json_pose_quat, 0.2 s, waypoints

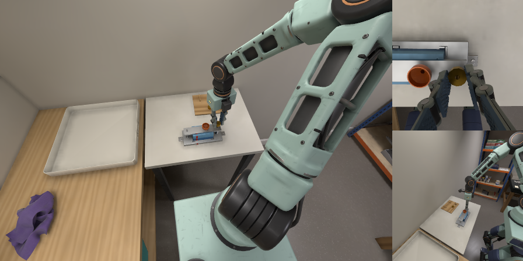R 422 -62 101, -2 -3 -100, 24 -97 2, 25. Base. Camera -12 122 713, 55 -10 -83, -19 -98 0
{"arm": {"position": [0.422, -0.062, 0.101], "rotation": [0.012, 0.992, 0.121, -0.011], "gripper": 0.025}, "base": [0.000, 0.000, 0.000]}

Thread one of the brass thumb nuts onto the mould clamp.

{"arm": {"position": [0.422, -0.062, 0.098], "rotation": [0.010, 0.993, 0.121, -0.011], "gripper": 0.000}}
